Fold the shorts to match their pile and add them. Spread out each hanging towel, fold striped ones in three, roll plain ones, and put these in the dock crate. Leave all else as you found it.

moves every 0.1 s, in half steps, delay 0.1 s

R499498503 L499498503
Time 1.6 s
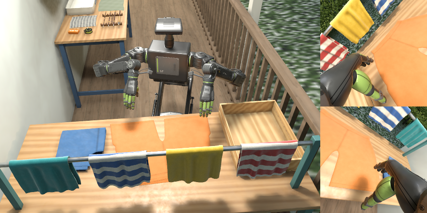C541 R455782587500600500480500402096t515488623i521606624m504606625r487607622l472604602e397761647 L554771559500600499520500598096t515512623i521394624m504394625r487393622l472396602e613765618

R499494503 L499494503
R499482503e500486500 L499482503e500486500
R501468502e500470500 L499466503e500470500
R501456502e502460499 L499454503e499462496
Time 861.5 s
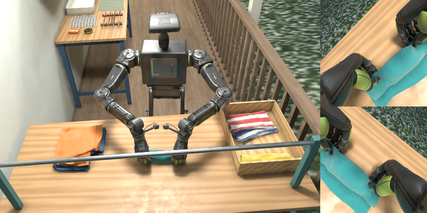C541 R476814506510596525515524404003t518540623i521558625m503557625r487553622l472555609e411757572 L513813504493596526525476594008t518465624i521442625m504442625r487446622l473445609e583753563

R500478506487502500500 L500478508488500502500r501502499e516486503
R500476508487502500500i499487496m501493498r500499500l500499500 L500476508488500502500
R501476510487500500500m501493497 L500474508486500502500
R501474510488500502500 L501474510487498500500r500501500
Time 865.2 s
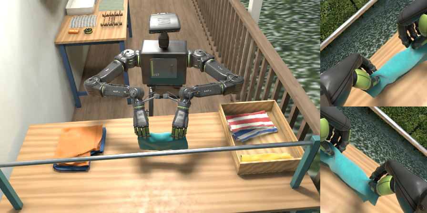C541 R477772511510599487513485402002t517541623i520559626m504557626r487551622l473552609e400741576 L513771509489599487524515596007t518463624i521440626m503441625r487447622l473446609e595735567

R499472504 L501472502498500501500
R499484503 L501484502
R501494502
hold
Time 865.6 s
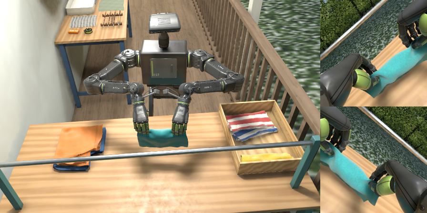C541 R477767511509598485513484402002t517541623i520559626m504557626r487551622l473552609e400740576 L513766509489598486523516596007t517463624i520440626m503441625r487447622l473446609e595734567

hold
hold
hold
hold
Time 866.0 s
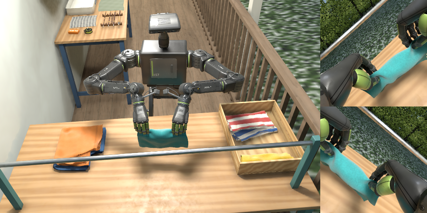C541 R477767511509598485513484402002t517541623i520559626m504557626r487551622l473552609e400740576 L513766509489598486523516596007t517463624i520440626m503441625r487447622l473446609e595734567

B500503503
B500511510
L503498501498500501500 B501522521
B501533533
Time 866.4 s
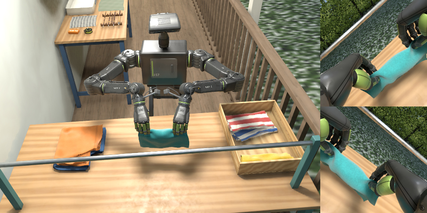C541 R484767510511598486516484403002t518541623i520559626m504557626r487551622l472552609e407740572 L520766509490598486521516596007t517463624i520440626m503441625r487447622l473446609e603734570

B500544542
B500552549
R504496505498500501500 B500556554
Lm501508497 B500559558
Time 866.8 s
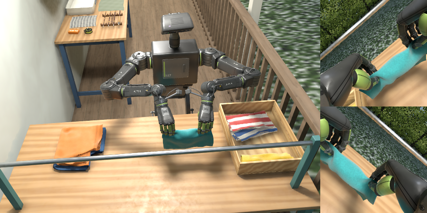C541 R521767509511598487528484405002t518541623i520559626m504557626r487551622l473552609e441740559 L557766512491598484508516598007t517463624i520440626m503441625r487447622l473446609e634734585

Ri500485494 B499560558
B499558556
Lt501479491 B500552551
B501546545
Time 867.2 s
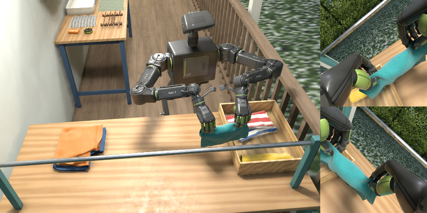C541 R570767514514598489544484412002t519541623i521559626m504557626r487551622l473552609e481740550 L605766523494598483492517598007t516463624i520441626m504442625r487447622l473446609e668734608

B500537536
Li500515495 B500526525
B500515514
hold
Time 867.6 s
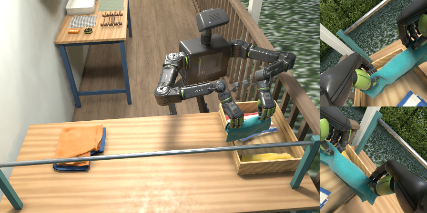C541 R598767521514598490552484416001t519541623i521559626m504556626r487551622l473552609e501740548 L632766534495598482482517597007t515463624i521441626m504442625r487447622l473446609e682734621

Lt502478491l500501500
hold
hold
Lr500502500
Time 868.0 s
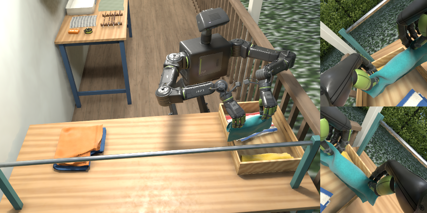C541 R597767520515598490552484416001t519541623i521559626m504556626r487551622l473552609e501740548 L631766533496598482482517597007t516464624i521441626m504442625r487447622l473447609e683734621

hold
hold
hold
hold
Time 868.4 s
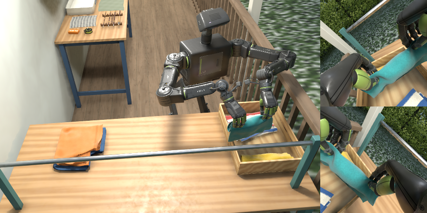C541 R598767521515598490552484416001t519541623i521559626m504556626r487551622l473552609e501740548 L632766534496598482482517597007t516464624i521441626m504442626r487448622l473447609e683734621

hold
R506498505500502500500 L507498502500502500500
R513498508500506500500 L517498501500506500500
R523496512500510500500 L527498500500510500500
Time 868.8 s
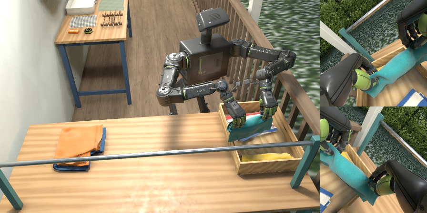C541 R598767521515598490551484416001t519541623i521559626m504556626r487551622l473552609e503740548 L633766534496598483483517597007t516464624i521441626m504442626r487448622l473447609e683735622

R529496512500512500500 L531496499500512500500
R531498513500512500500 L535496499498512501500
R530498516498512501500 L535498499498512501500
R530498516498512501500 L535500499500512500500
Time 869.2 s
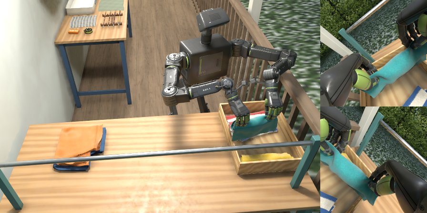C541 R605767523514598489544484411001t519541623i521559626m504556626r487551622l473552609e512739547 L640766533494598483492517598007t516464624i521441626m504442625r487448622l473447609e687736627

R529498514500512500500 L533500498500512500500
R529502514500514500500 L533500498500514500500
R530504516500514500500 L533502498500514500500
R528508514500512500500 L529508499500512500500
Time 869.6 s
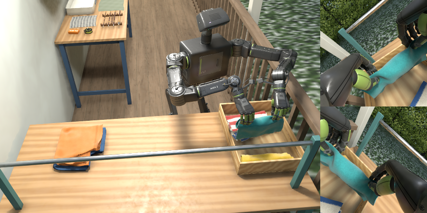C541 R612768526512598487535484408002t519541623i521559626m504556626r487551622l473552609e522739547 L648767532493598484502516599007t517464624i521441626m504442625r487448622l473447609e688737630

R523514514500512500500 L525514499500510500500
R516522512498510501500e528504504 L518522498498510501500
R511528509497508499500 L513526500498508501500
R504530507499506498500 L504530501499506498500e501512502
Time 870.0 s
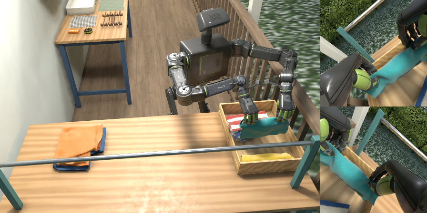C541 R617772529511598486527483405002t518541623i521559626m504557626r487551622l473552609e528740548 L653771532491598484509517598007t517464624i521441626m504442625r487448622l473447609e689741633

R500532506 L500532500499504498500e501508502
R499534504500502500500 L499534503
R499534504 L499534503
R499532503 L499532503500502500500
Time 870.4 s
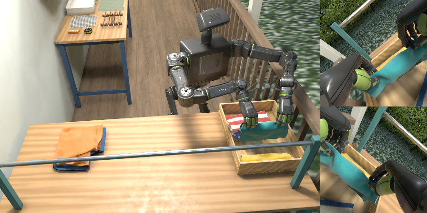C541 R618780529511598486524483404002t518541623i521559626m504557626r487551622l473552609e529744548 L654779532491598484512517598007t517464624i521441626m504442625r487448622l473447609e690743633

R497534503 L499532503
R496534501 L498534501
R496532501 L498530501
R496526501 L497526503
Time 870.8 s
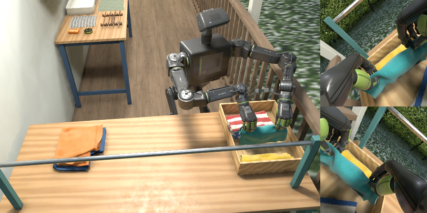C541 R618787530511598486524483404002t518541623i521559626m504557626r487551622l473552609e529749549 L654787531491598485513516598007t517464624i521441626m504442625r487448622l473447609e690746634

R498518501 L496516501
R498506501 L496508501
hold
hold
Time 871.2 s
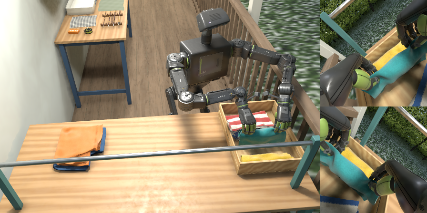C541 R618791530511598486524483404002t518541623i521559626m504557626r487551622l473552609e529750549 L654790531491598485513517598007t517464624i521441626m504442625r487448622l473447609e690748634

R496498501
hold
hold
hold
R496496501
L496496501
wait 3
R498504501e500498500 L498502501
R497510499500502500500e504498501 L498508501
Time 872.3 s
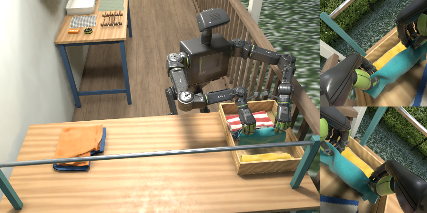C541 R617791530511598486524483404002t518541623i521559626m504557626r487551622l473552609e528750549 L654790531491598484513517598007t517464624i521441626m504442625r487448622l473447609e689748634

R499516496 L499516498
R500520494 L498520494
R498520488 L499520490
R497518484 L498518486
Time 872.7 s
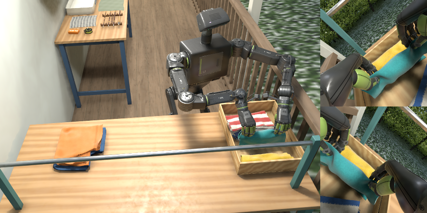C541 R618795528511598486524484404002t518541623i521559626m504557626r487551622l473552609e529752549 L654794530491598485513517598007t517464624i521441626m504442625r487449622l473447609e689750632

R497516482 L498516482
R498514482 L498514482
R498512482 L498512482
R498512482 L498512482
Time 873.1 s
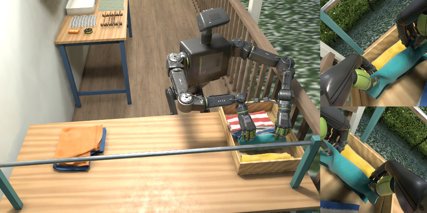C541 R618799524511598486524484404002t518541623i521559626m504557626r487551622l473552609e528753549 L654798526491598485513516598007t517464624i521441626m504442625r487449622l473447609e687751629

R498512480 L498512480
R500512479 L500512479
R500512479 L500510479
R498512480 L500512481
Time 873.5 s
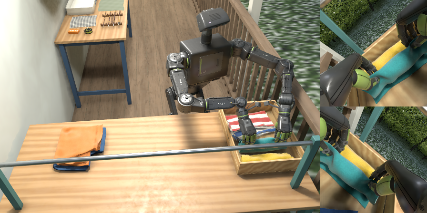C541 R618802519511598486524484404002t518541623i521559626m504557626r487551622l473552609e529755550 L655801521491598485513516598007t517464624i521441626m504442625r487449622l473447609e684753625

R498514482 L498514482
R499514484497500499500 L497514484498498501500
R498512488 L496510489496498499500
R498508492 L500508492
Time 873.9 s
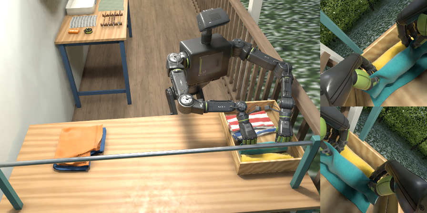C541 R618806515511598485524483404002t518541623i521559626m504557626r487551622l473552609e529757550 L655805517490598484512517598007t517464624i521441626m504442625r487449622l473447609e682755622

hold
R498500501498500501500
R499498503
hold
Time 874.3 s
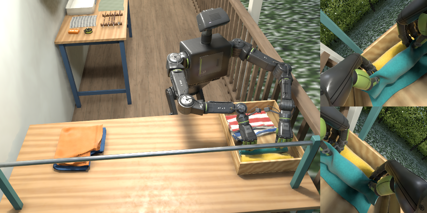C541 R618807514511598484524482405002t518541623i521559626m504557626r487551622l473552609e529757550 L655806516491598483512518598007t517464624i521441626m504442625r487449622l473447609e681756622

hold
hold
hold
R498496501
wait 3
R498500501 L496502499
R499504498497500499500 L497504497498502501500e496498493
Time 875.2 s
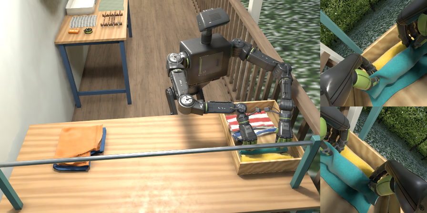C541 R618807514511598484524482405002t518541623i521559626m504557626r487551622l473552609e529757550 L655806516491598483512518598007t517464624i521441626m504442625r487449622l473447609e681756621

R499510496 L497510497
R499512496496500499500e503502501 L497512497496500499500
R497514499496500499500 L496514499496500499500
R497512503 L497512505496500499500
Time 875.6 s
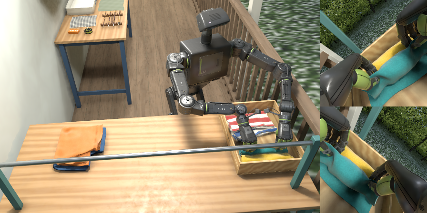C541 R619809513511598482524480405002t518541623i521559626m504557626r487551622l473552609e530758551 L655808515491598481513520597007t517463624i521441626m504442625r487449622l473447609e680757621

R497508509497500499500 L497506511
R497502516 L497502518i499515494
R496498520 L496498520
R496498520 L496498520
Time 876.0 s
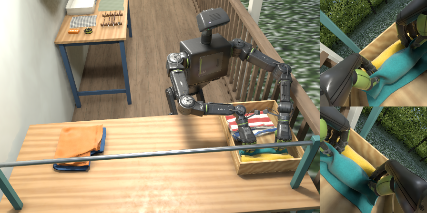C541 R619811515512597481524478405002t518541623i521559626m504557626r487551622l473552609e529759551 L655810517491597479513522597007t517463624i520441626m504442625r487449622l473447609e682758624

R498500520 L496500520
R498502520 L498502520
R498504520 L498502520
R497504518 L495502518
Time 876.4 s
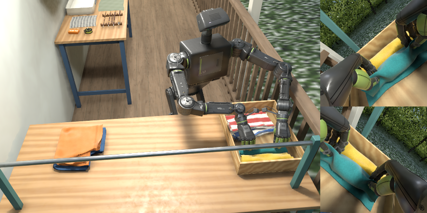C541 R618812520512597481524478405002t518541623i521559626m504557626r487551622l473552609e529760551 L655811522491597479513522597007t517463624i520441626m504442625r487449622l473447609e684758627

R496504514 L496504514
R497504511 L497502509
L497500505
Rm500492496
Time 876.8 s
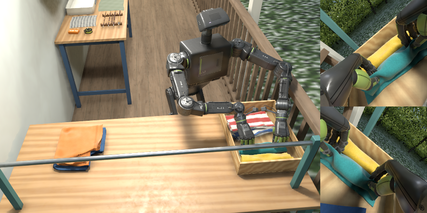C541 R618813522512597481524478405002t518541623i521559626m504557626r487551622l473552609e529761551 L654812524491597479513522597007t517463624i520441626m504442625r487449622l473447609e685758629

hold
hold
R497500505503500501500t499515494i499487496m501494497r500501500l500502500 L497498505503500501500t500481492i500513495m501506497r500499500l499498500
R496500508504500501500t498502498i500497498m501502498r500509500l498509501 L496498508504500501500t499494497i501503498m500498499r500491500l498491501
R497498509504500501500t497487501i500508499m500511499r500516500l499516501 L497498509504500501500t498509500i501492499m500490500r500484500l499486500
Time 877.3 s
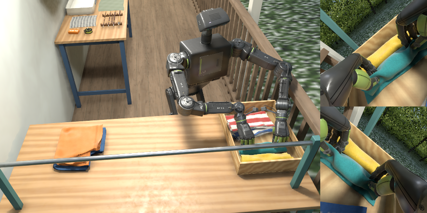C541 R618813523511598482524480405002t518541623i521559626m504557626r487551622l472553609e529761551 L654812524490598480513521597007t517464624i520441626m504442625r487448622l472446609e685758629

R497498509504500501500t497482501i500512499m500513499r500520500l500518500 L497498509504500501500t498514500i500488499m500487500r500481500l500486500
R497498511504500501500t497481502i500513500m500513500r501514499 L499496511506500500500t498515501i500488500m500488500r501488499
R495498512504500501500t499489501i500507500r501507500l501507499 L499496511i500491500m500494500l501492500
R495496510504500501500t500497500i500502500m500502500e499492498 L497496511504500499500t500503500i500498500m500499500
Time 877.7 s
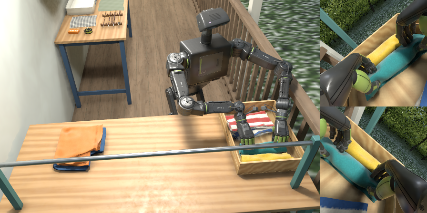C541 R618813525511598485524483404033t515523624i521571625m504571625r487571621l472572610e529761551 L655812526490598484513517598034t515477624i521429625m504428625r488429622l472431610e686757630

R495494510506500498500i500499500 L497496511504500499500t500499500i500501500r500499500
R497492509506500498500 L497492511504500501500
R497494509504500501500m500499500 L497492509506500500500
R497494505 L497492505
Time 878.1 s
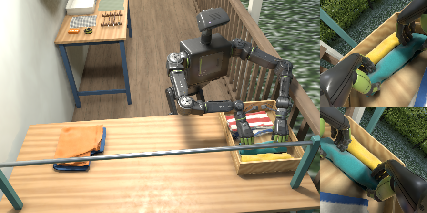C541 R617812527511599489524487404035t515522624i521571625m504572625r488572622l472574609e528760551 L655811529490599487512514598035t515478624i521428625m504428625r488428621l472427610e686756630

hold
hold
R497490503 L499490503
R497480503 L499480503
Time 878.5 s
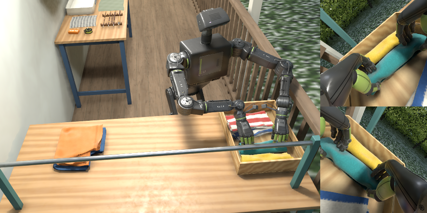C541 R617811527511599489524487404034t515522624i521571625m504571625r488572622l472574609e528760551 L655810529490599489513513598034t515478624i521428625m504429625r488428621l472427610e686756630

R496468501 L498468501
R497462499 L497462499
R497458499 L497458499
R497460499 L497458497
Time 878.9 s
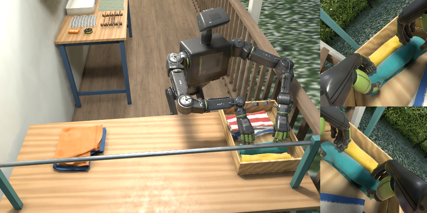C541 R617803527511599489524487404034t515522624i521571625m504571625r488572622l472574609e528757550 L655802529490599488513513598034t515478624i521428625m504429625r488428621l472427610e687753630

R497460497 L497458499
R499458496e501474496 L497458499e503476495
R497458499 L499458498
R497460499 L497460499
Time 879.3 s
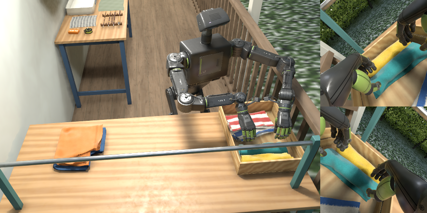C541 R617796526511599489524487404034t515522624i521571625m504571625r488572622l472574609e528752549 L655795528491599489513513598034t515478624i521428625m504429625r488428621l472427610e687748630

R497466499 L497466499
R498474501 L496476499
R498486501 L496486499
hold
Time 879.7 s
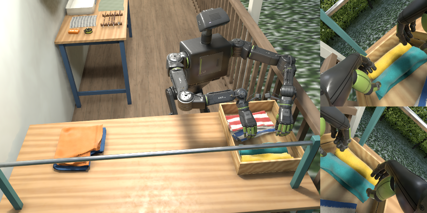C541 R617791526510599489524487404034t515522624i521571625m504571625r488572622l472574609e528749549 L655789528490599488513513598034t515478624i521428625m504429625r488428621l472427610e687746629

hold
L499498503
Rt500494500i500507500m500507500r500506500l500507500 L499496503t500506500i500494500m500494500r500494500l500493499
R497490503t500482500i500519500m500518500r500517500l500518499 L499490503498500501500t500518500i500482500m500482500r500482500l500482499
R497478503497500499500t500471500i500529500m500528500r500529500l499526495 L498480501496500499500t500529500i500472500m500473500r500477502l499474495
R496466501495500497500t500474500i500527499m500525501r500525500l500522493 L496468501494500500500t500525499i500475499m500475500r500474501l500478493
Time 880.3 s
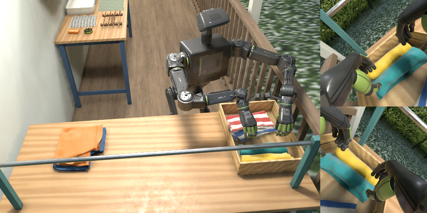C541 R617789526511599489524487404057t515512624i521584626m504583625r488583622l472587609e528748549 L655788528490599488513514598056t515488625i521417626m504417626r488417622l472413610e688746630

R494460502493500498500t500482498m500518499r500518499 L497458503494500500500t500518498m500482500r500481499
R492458502494500500500m500509499 L497456503493500498500i500493499l500494497
R492458502494500500500l500502499e495476497 L497458503493500498500i500496499
R490458501493500498500m500501500e495472497 L499458503492500500500
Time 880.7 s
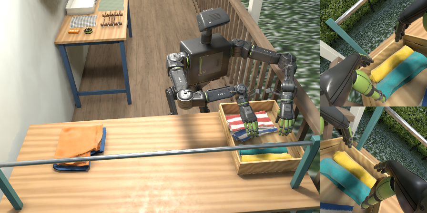C541 R617781526511598484524482405096t515489623i521605624m504606625r488606622l472604603e528744548 L655780528491598483513518597096t515512623i521395624m504395626r488394622l472398604e689744631

R486458502491500499500 L499456504492500500500
R482460503491500499500 L498458507491500499500
R478460505491500499500 L497460509489498499500
R476464503492500500500 L499464511492498500500
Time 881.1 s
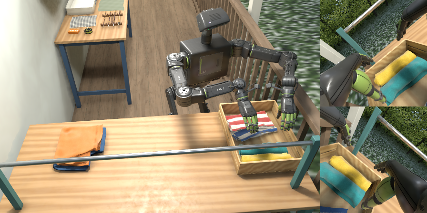C541 R614773526513597478524476406096t515488623i521605624m504606625r488607622l472604602e525740548 L655771528491597476513525596096t515512623i521394624m504394626r488393621l472396602e690742634

R474464504492502500500 L500464513492500500500
R472464504491502499500 L499464511491500499500
R472466504493500498500 L499466511493500498500
R478472503496500499500 L499472511496500499500
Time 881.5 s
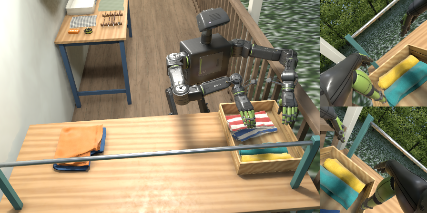C541 R609765527513595472523469408096t515488623i521605624m504606625r488607622l472604602e520737547 L656764530492595470512531594096t515512623i521394624m504394626r488393621l472396602e691740637

R482480503496500501500 L499478509496500501500
R490490503 Le503492503
hold
L498498501
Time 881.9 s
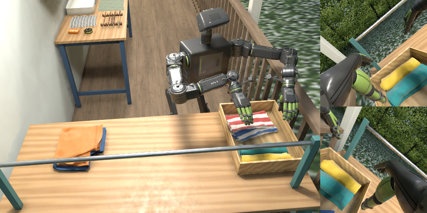C541 R606762527513594470523468408096t515488623i521605624m504606625r488607622l472604602e519735547 L656761532491594468512533594096t515512623i521394624m504394626r488393621l472396602e692739639

hold
hold
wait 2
B495499498
B485497493
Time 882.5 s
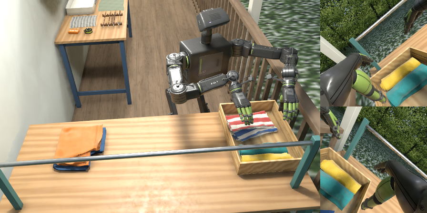C541 R606762527512595470523468408096t515488623i521605624m504606625r488607622l472604602e518735548 L655761532491594468512533594096t515512623i521394624m504394626r488393621l472396602e692739639

B472495487
B461494482
B451492478
B444491475
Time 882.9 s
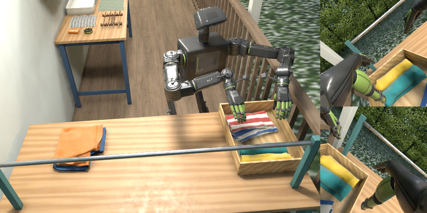C541 R594762537511595469519468407096t515488623i521605624m504606625r488607622l472604602e505735564 L643761539490594468516533593096t515512623i521394624m504394626r488393621l472396602e683739647

B439490473
B438490472
B438490472
B441491473
